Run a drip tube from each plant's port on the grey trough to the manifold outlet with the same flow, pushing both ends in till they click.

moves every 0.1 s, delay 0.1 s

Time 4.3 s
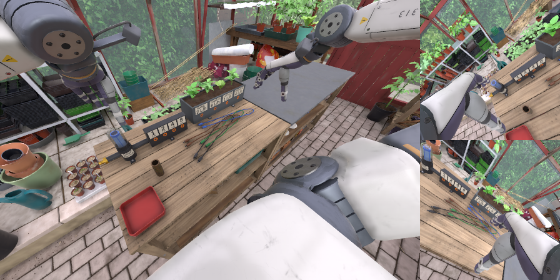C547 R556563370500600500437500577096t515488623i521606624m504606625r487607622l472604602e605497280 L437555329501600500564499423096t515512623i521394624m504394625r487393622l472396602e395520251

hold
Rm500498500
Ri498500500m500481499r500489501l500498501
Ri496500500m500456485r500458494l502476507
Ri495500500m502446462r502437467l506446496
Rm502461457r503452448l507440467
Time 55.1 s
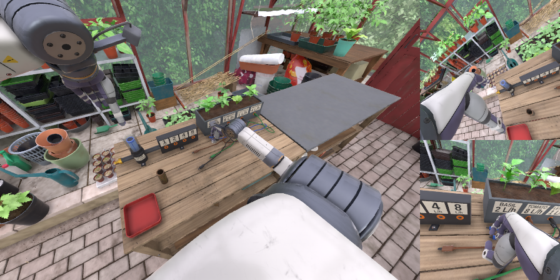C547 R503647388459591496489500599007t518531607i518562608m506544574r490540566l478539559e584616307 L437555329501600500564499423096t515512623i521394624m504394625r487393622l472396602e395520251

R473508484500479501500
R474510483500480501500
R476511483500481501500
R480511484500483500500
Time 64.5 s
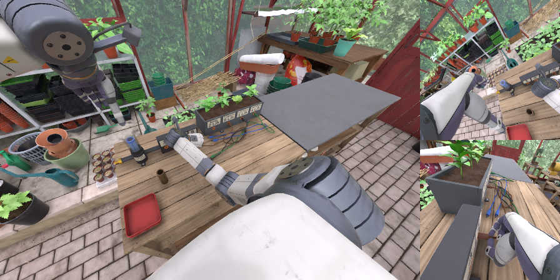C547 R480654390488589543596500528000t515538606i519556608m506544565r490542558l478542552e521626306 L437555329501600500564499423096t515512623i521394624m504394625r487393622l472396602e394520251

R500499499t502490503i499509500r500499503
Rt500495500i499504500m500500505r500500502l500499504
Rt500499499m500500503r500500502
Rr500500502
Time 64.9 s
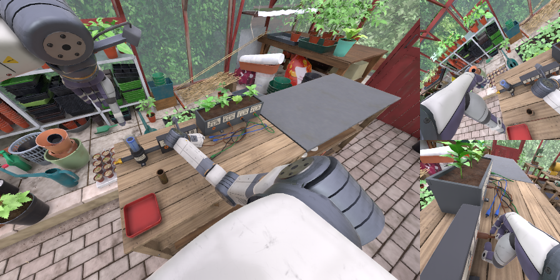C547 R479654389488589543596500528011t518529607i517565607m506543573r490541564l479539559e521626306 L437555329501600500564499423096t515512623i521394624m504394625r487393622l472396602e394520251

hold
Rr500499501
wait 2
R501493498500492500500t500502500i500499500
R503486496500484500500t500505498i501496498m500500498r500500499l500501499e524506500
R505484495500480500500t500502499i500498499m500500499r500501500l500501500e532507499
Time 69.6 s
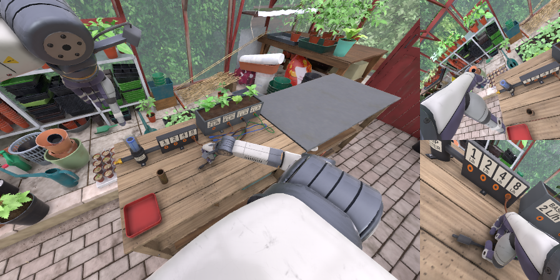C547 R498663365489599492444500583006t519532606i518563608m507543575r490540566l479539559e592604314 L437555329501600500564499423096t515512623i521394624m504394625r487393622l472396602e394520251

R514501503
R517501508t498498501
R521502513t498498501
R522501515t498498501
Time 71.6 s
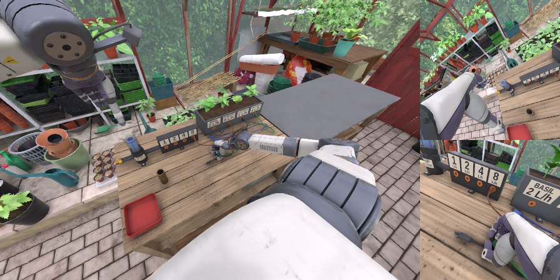C547 R508663370467592478444500583002t519531607i519553608m507543575r490540566l479539559e601589318 L437555329501600500564499423096t515512623i521394624m504394625r487393622l472396602e395521251

Rt499503499i500498499
Rt499508497i501495496m500500498r500500498l500500499
Rt500512495i502492494m500500497r500500497l501500497
Rt500512495i502491494m500500497r500500497
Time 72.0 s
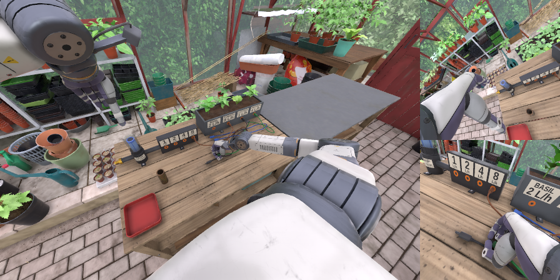C547 R508663370468592478444500583000t519533606i519550607m507543574r490540565l479539559e601589318 L437555330501600500564500423096t515512623i521394624m504394625r487393622l472396602e394521251

Rt500510496i502492495m500500497r500500497l501501497
Rt500510496m500500497r500500497
Rm500500497r500500497l500500498
Rt500511495i502491494m500500497r500500497l500500498
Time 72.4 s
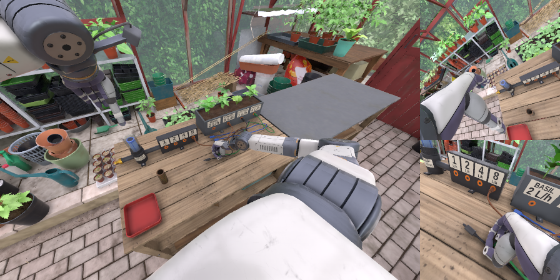C547 R508663370467592478444500583000t519537605i520547606m507543570r490540561l479540555e601589318 L437555329501600500564500423096t515512623i521394624m504394625r487393622l472396602e394521251

Rm500500497l500500498
R500500501m500500497r500501498l500501498
Rm500500497r500501498l500501498
hold
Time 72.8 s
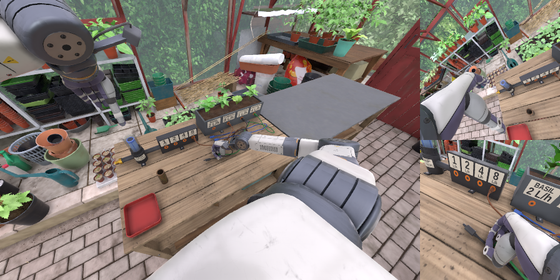C547 R508663370467592478444500583000t519537605i520547606m507543566r490540558l479540553e601589318 L437555329501600500564500423096t515512623i521394624m504394625r487393622l472396602e394521251

R500501500t500511495m500501498r499501499l500501499
R500500500
Rm500501499r500501499
Ri502490493r500502499
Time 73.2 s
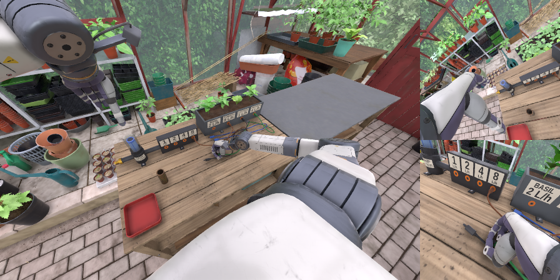C547 R508663370467592478444500583000t519538606i520548607m507544563r490542557l478542551e601589318 L437555329501600500564500423096t515512623i521394624m504394625r487393622l472396602e394520251

hold
hold
Rt500509495i501493494m500500501r500500501l500500501
Rt500503498i500502498m499499505r500498504l500500503
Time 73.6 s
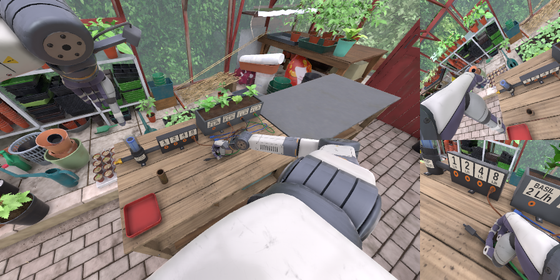C547 R508663370467592478444500583000t519538606i520548607m507545563r490543556l478542551e602588318 L437555329501600500564499423096t515512623i521394624m504394625r487393622l472396602e394520251

Rt499496501i498512501m499498508r500497508l501498506
Rt499493502i498514502m500500506r500499505l501498506
Rt499492502m500500502r500500502
Rt499493501m500500502r500500502l500499503
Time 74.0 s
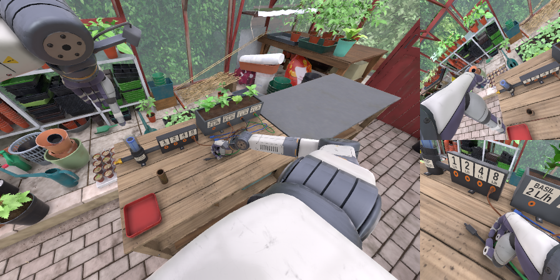C547 R508663370467592478444500583000t518536606i519558607m506543570r490541563l479540557e602589318 L437555329501600500564499423096t515512623i521394624m504394625r487393622l472396602e395520251

Rm500500504
Rt498496501r500500502
R501494500r500500502
R503482500500500501500
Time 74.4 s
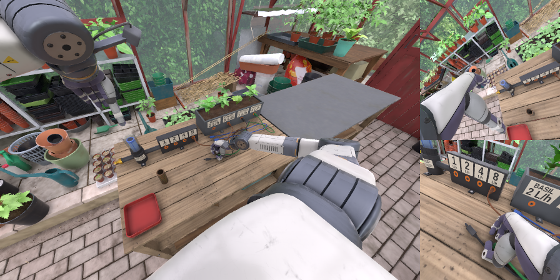C547 R508663370467592478444500583008t518531606i518563608m506543574r490541565l479539560e602588318 L437555329501600500564499423096t515512623i521394624m504394625r487393622l472396602e395520251

R507475501
R513475501t501502500
R512483500
R507491500
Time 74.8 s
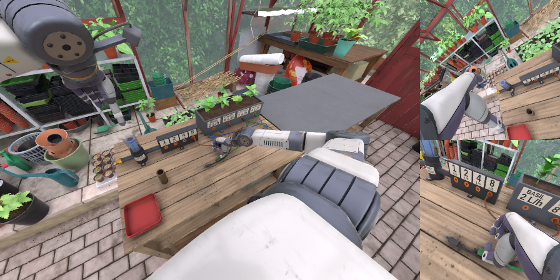C547 R511655370467592478444500583010t517529607i518563608m506543574r490540566l479539560e605580319 L437555329501600500564499423096t515512623i521394624m504394625r487393622l472396602e394520251

Rt500501500
hold
hold
R499503496500506497500t500497500i499504500e502515490
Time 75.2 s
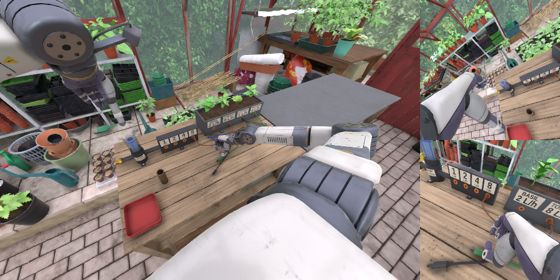C547 R513653370467592478444500583008t518531607i518563608m506543574r490540566l479539560e606575320 L437555329501600500564499423096t515512623i521394624m504394625r487393622l472396602e395520251

R500505492501513494500e502534477
R501506491502518492500
R502505492503519492500
R501505492503519492500
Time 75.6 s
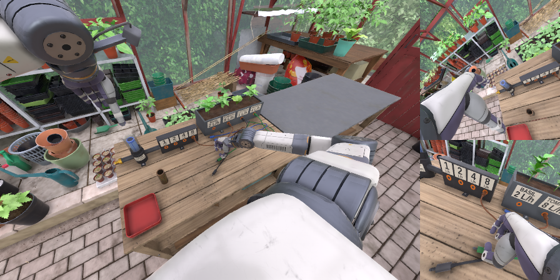C547 R513655368470594483456502590012t517528607i517566608m506544574r490540566l479539560e607585313 L437555329501600500564499423096t515512623i521394624m504394625r487393622l472396602e394520251

R500506492503519491500
R500505493503518491500
R500506492503517491500
R500507493503516492500
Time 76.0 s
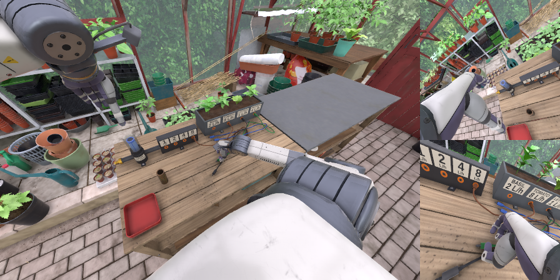C547 R513657365478597493481502598013t517528607i517566608m506544574r490540566l479539560e602601304 L437555329501600500564499423096t515512623i521394624m504394625r487393622l472396602e394520251

R500510493502514494500
R500514495501509496500
R501515498
R505511502
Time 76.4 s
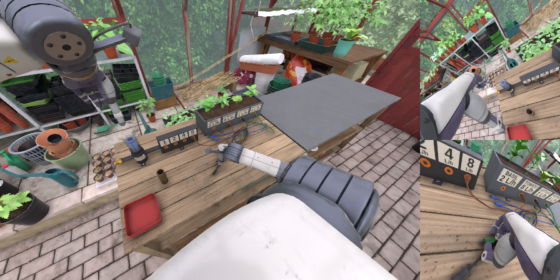C547 R514661363485599500500500600013t517528607i517566608m506544574r490540566l479539560e596610299 L437555329501600500564499423096t515512623i521394624m504394625r487393622l472396602e395520251

R509504504
R512501505500498500500
R512501506500496500500t499500499
R511501507500492500500
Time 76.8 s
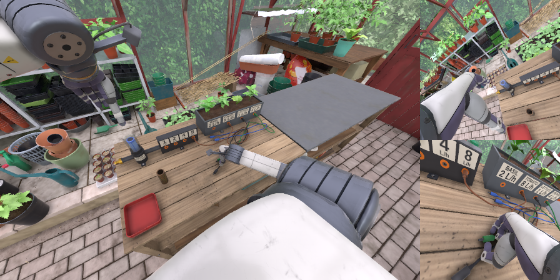C547 R517663364486599500499500600013t518527607i517566608m506544574r490540566l479539560e597610299 L437555329501600500564499423096t515512623i521394624m504394625r487393622l472396602e395521251

R508501507500490500500t498500499
R505500505500492500500
Rt498500500
hold
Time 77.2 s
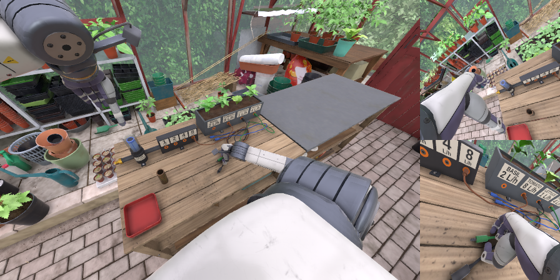C547 R520663366486599498488501599013t517527606i517566608m506544574r490540566l479539560e602603301 L437555329501600500564499423096t515512623i521394624m504394625r487393622l472396602e394521251

R500501500
hold
hold
hold
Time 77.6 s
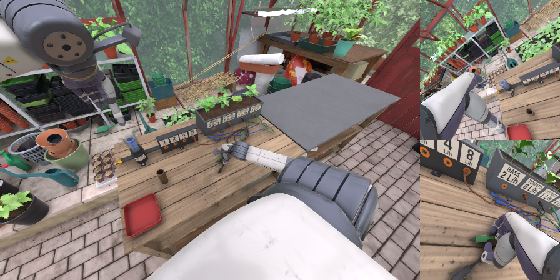C547 R520663366486599498488501599013t517527606i517566608m506544574r490540566l479539560e602603301 L437555329501600500564499423096t515512623i521394624m504394625r487393622l472396602e395521251

R500501500499493504500t500504501i500497500e508487505
R499502499498487507500t500503500i500497499m500500499r500500499
R499502499497483509500t501507498i501493497m500500497r500500497l501501498
R498502500497483509500t501510495i502490495m500500497l501500497
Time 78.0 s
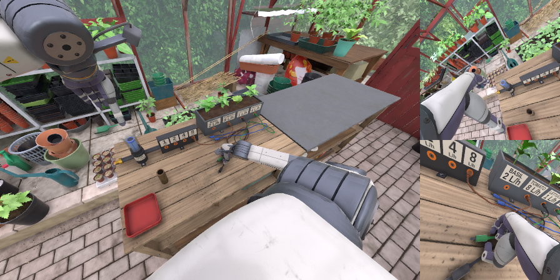C547 R520663366482598495480501598011t518529607i517564608m506543574r490540566l479539560e604599303 L437555329501600500564499423096t515512623i521394624m504394625r487393622l472396602e395520251

R498502501497483510500t501510496i502491496m500500497r500500497l501500497
R497502500497483510500t499498502i499504503m500500503r500500502l500500502
R497502499496482510500t499494504i498508505m500500502r500500502l500500502
R498501499497484509500t498493504i498508504m500500502r500500502
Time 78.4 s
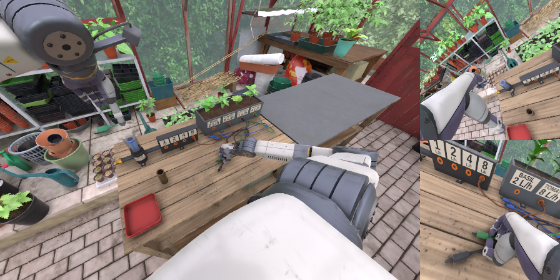C547 R518664365472595486458501591000t519536604i519557605m506543571r490540563l479539557e608587310 L437555329501600500564500423096t515512623i521394624m504394625r487393622l472396602e394520251

R501502501498490506500t499494503i499505502m500500501r500500501l500500501
Rt499495502r500500501
Rt498496501
Rt498502500i500496500
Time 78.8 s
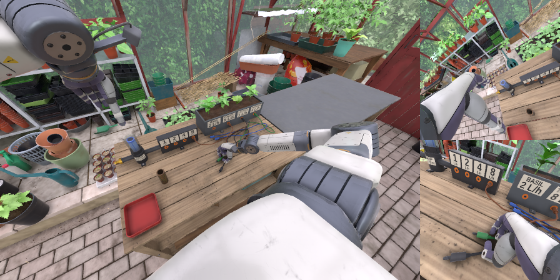C547 R517663365467592479445500584009t519530607i518564608m507543574r490540566l479539560e606574320 L437555329501600500564499423096t515512623i521394624m504394625r487393622l472396602e395520251

Rt499504500i501495500
Ri501494500
Rt499504500i501495500
Ri500495500
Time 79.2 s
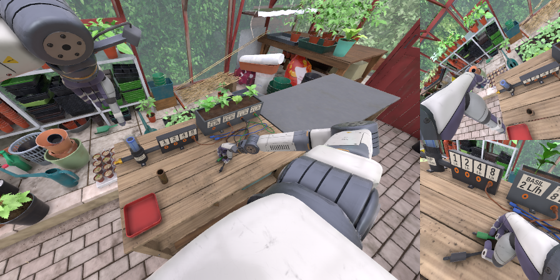C547 R517663365467592478445500584005t519532607i518559608m507543574r490540566l479539560e606574321 L437555330501600500564500423096t515512623i521394624m504394625r487393622l472396602e394520252

Ri500495500
Rt498498499i500495499
Ri500497499
Rt499504498i501496498m500500499r500500499l500500499
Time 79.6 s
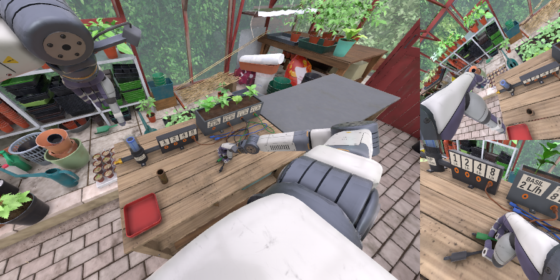C547 R517663365467592478445500584001t519533607i519554608m507543574r490540566l479539560e606574321 L437555330501600500564500423096t515512623i521394624m504394625r487393622l472396602e395520251

Rt499510497i501494496m500500497r500500497l500500497
Rt500513494i502491494m500500497l501500497
Rm500500497r500500497
Rt500511495i502491495m500500497r500500497l501501498
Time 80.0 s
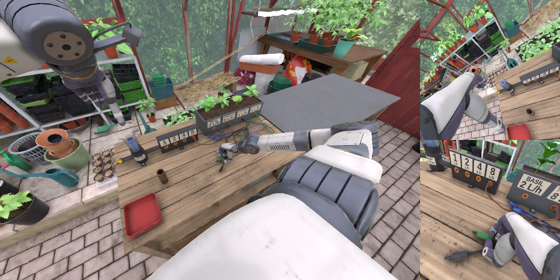C547 R517663365467592478445500584000t519535606i519552607m507543571r490540563l479539557e606574321 L437555330501600500564500423096t515512623i521394624m504394625r487393622l472396602e394520252

Rm500500497l500500498
R500501500m500500497r500500497l500500498
Rm500500497l500500498
R500497500t500511495m500500497r500501497l500501498
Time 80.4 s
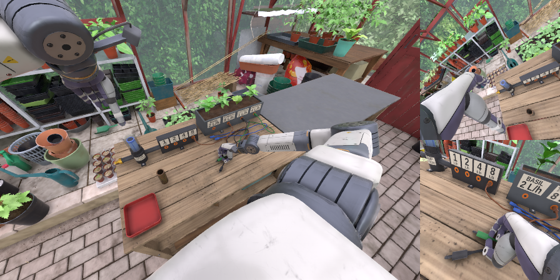C547 R518663365467592478445500584000t519535606i519552607m507543568r490540560l479539555e606574321 L437555329501600500564500423096t515512623i521394624m504394625r487393622l472396602e394520251

R500488500
R496481500500503500500m500501498l500501498
R490479500500509501500t499508497i501493497m500501498r499501498e506506489
R487480501500516501500t499505498i501496498e507528477
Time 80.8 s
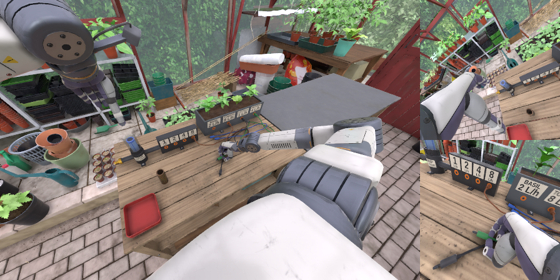C547 R517659365467592479446500584000t519536606i519552607m507544565r490541557l479541552e607571320 L437555329501600500564499423096t515512623i521394624m504394625r487393622l472396602e394520251

R486481503500519500500i501495498m500501499r499501499l500501499
R484483504500521500500r500502499
R482485503501520500500
R480489500501520500500t500506497i501494497r500501500
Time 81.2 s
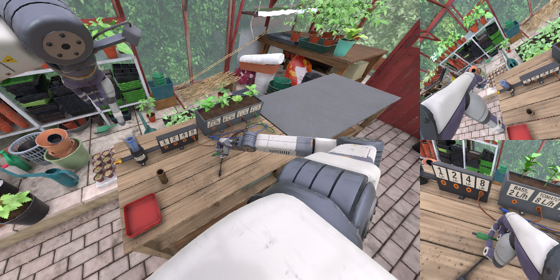C547 R512652366462592487467500594000t518535607i519552608m507545563r490542556l478542551e608584311 L437555329501600500564499423096t515512623i521394624m504394625r487393622l472396602e394520251

R479491499500520500500
R479495497500520501500
R478497497500520501500
R477499495500520500500
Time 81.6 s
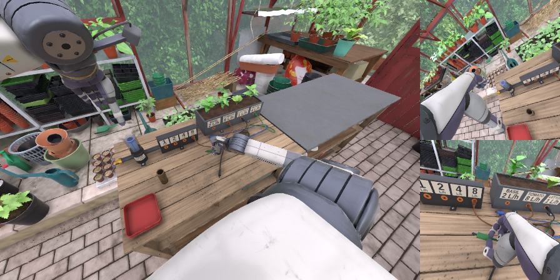C547 R504648367460591498494499600000t518535607i519552608m507545563r490543556l478542551e599604304 L437555329501600500564499423096t515512623i521394624m504394625r487393622l472396602e395520251

R475499495500520500500
R476500495500520500500t501508496i502493496
R476501495500520500500t500506497i501494497
R477501496500520500500e453525495
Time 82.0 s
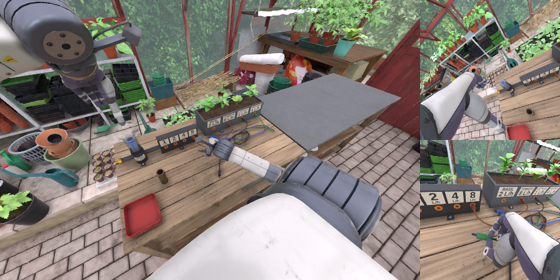C547 R495648365460591509521499598000t518536606i520552608m507545563r490543556l478542551e583620300 L437555329500600500564499423096t515512623i521394624m504394625r487393622l472396602e395520251

R478501498500520500500t501507497i500493496
R479502500500520500500t501506497i501494497
R480503501500519500500
R480504504500519500500
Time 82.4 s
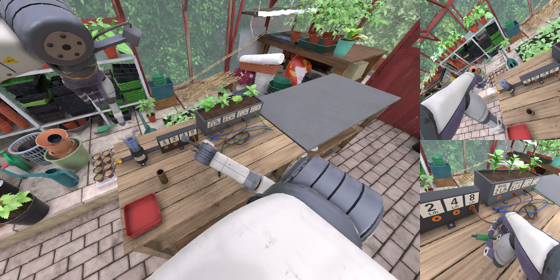C547 R487648365463591520546500589000t517536606i520552608m507545563r490543556l478542551e565629298 L437555329501600500564499423096t515512623i521394624m504394625r487393622l472396602e394520251

R480505507500520500500
R480506510500520500500
R482507512501520500500
R484508515501520500500e458497507
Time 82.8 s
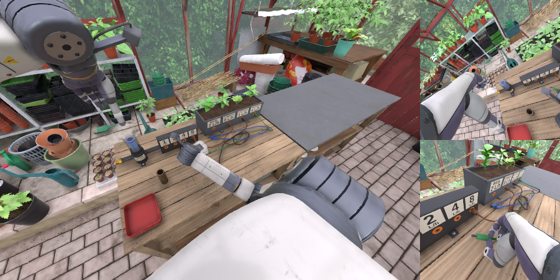C547 R479650368470591529568500573000t517536606i519552608m507545563r490543556l478542551e546632297 L437555329500600500564499423096t515512623i521394624m504394625r487393622l472396602e394520251

R485509516500520500500e460495509
R486508517500519500500
R486508516500519500500
R489506512500515500500
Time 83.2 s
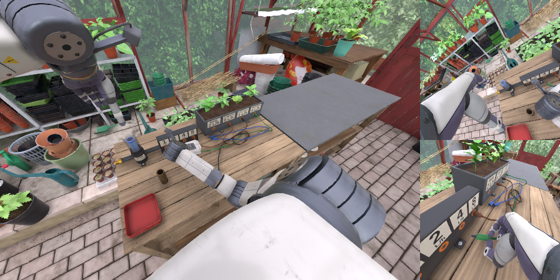C547 R473653374478591536585500552000t517536606i519552608m507545563r490543556l478542551e530631300 L437555329500600500564500423096t515512623i521394624m504394625r487393622l472396602e394520251

R494503506t501507497i501493496
Rt501506498i501494497
Rt501506497
hold
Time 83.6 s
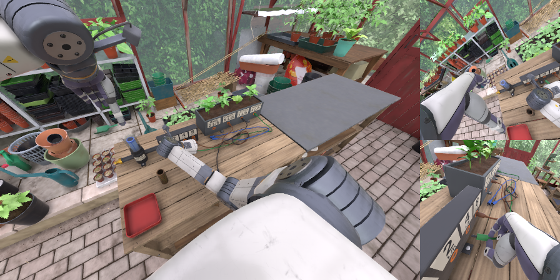C547 R471655377483591539591500541000t517536607i519552608m507545563r490543556l478542551e522628302 L437555329501600500564499423096t515512623i521394624m504394625r487393622l472396602e395520251

hold
R500502505502507501500
R500504509503512502500
R498503510503512501500
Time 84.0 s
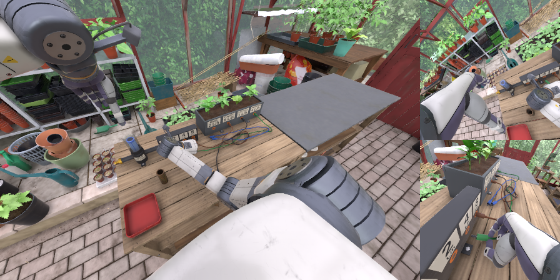C547 R471655378484590540592500539000t517535607i519552608m507545563r490543556l478542551e522628302 L437555329501600500564499423096t515512623i521394624m504394625r487393622l472396602e394520251

R496501509501507501500
R495497506501503500500
R495495503500501500500
R494493502
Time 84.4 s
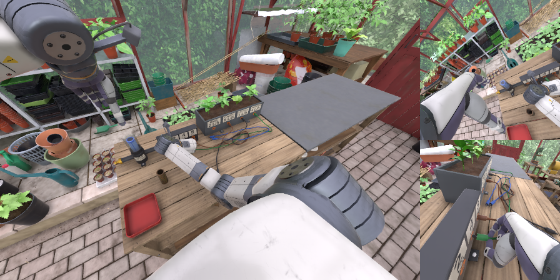C547 R470656381487589543596500528000t517536607i519552608m507545563r490543556l478542551e517626304 L437555329501600500564499423096t515512623i521394624m504394625r487393622l472396602e395520251

R493494504t502508496i501492495
R493496506
R493498508t503509495i502490494
R493499510t503510495
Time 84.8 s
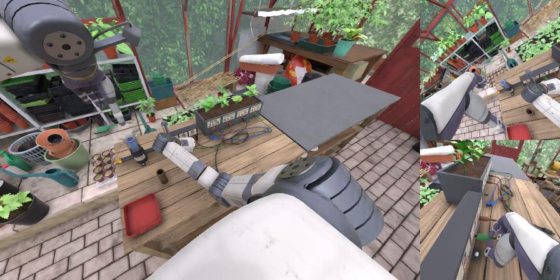C547 R468654382488589543596500527000t515537606i519552608m507545563r490543556l478542551e514625305 L437555330500600500564500423096t515512623i521394624m504394625r487393622l472396602e394520251

R492498511t504511495i503488493
R490498511i502488493
R489499511
R490498509
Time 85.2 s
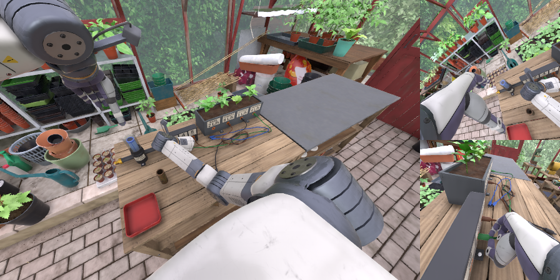C547 R467654384488589543596500527000t514538605i519553608m507545563r490543556l478542551e512624307 L437555330500600500564500423096t515512623i521394624m504394625r487393622l472396602e394520252

hold
hold
hold
R494498506
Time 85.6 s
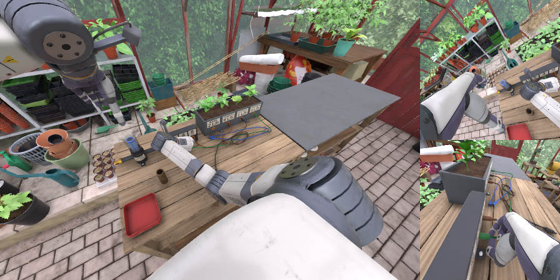C547 R466654385488589543596500526000t514540604i519554609m507545563r490543556l478542551e511623307 L436555330500600500564500423096t515512623i521394624m504394625r487393622l472396602e394520252

R497499503
R499499500
R501500497
R501500497
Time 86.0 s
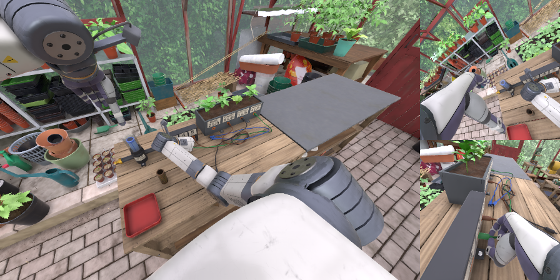C547 R467654383487589544596500527000t515539605i519554609m507545563r490543556l478542551e513624305 L437555329501600500564500423096t515512623i521394624m504394625r487393622l472396602e394520251

hold
R500499498
hold
hold
R500500500
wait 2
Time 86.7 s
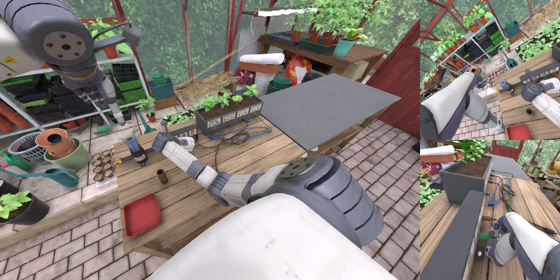C547 R468655383488589543596500527000t516539605i519553609m507545563r490543556l478542551e514624305 L437555329501600500564499423096t515512623i521394624m504394625r487393622l472396602e395520251

R500499499
R500500500
hold
hold
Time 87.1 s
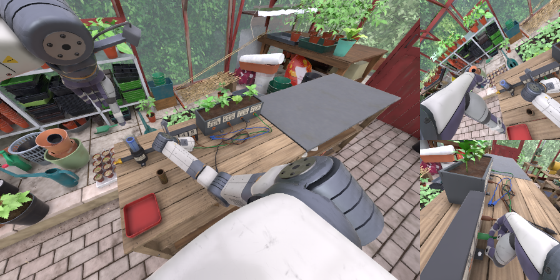C547 R468655383488589543596500527000t516539605i519553609m507545563r490543556l478542551e514624305 L437555329501600500564499423096t515512623i521394624m504394625r487393622l472396602e395520251

hold
Rt503509496
Rt502504498i501495495m500499503r500499502l500499501
Rt502496501i499505498m499499506r500498506l501499503
Rt502492502i499511499r500499506l501498507
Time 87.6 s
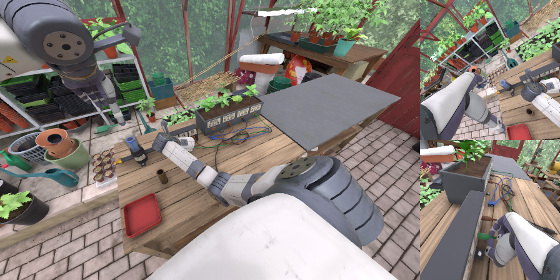C547 R468655383488589543596500527000t516538605i519553608m507544565r490542557l478541551e514624305 L437555329501600500564499423096t515512623i521394624m504394625r487393622l472396602e394520251

Rt502491503i499511500m500499508r500499504l500499505
Rt501493502r500500502
Rt500497500r500500502l500500502
Rt500500499m500501502r500500502
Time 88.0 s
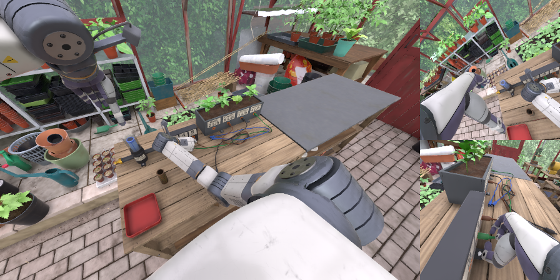C547 R468654383487589544596500528011t518528607i518565608m507543573r490541564l478540558e514624305 L437555329501600500564499423096t515512623i521394624m504394625r487393622l472396602e395520251

Ri500499500m499501502r500500502
Rl501500501
Rr500499501
Rm500501502r500499501
hold
Rt500501500i500499500
R503493497500496500500t500502499i500498499m500500499
R506481492500490500500t500506498i501494498m500500497r500500498l500500499
R516477488500485500500t500502499i500497499m500500499r500499500l500499500
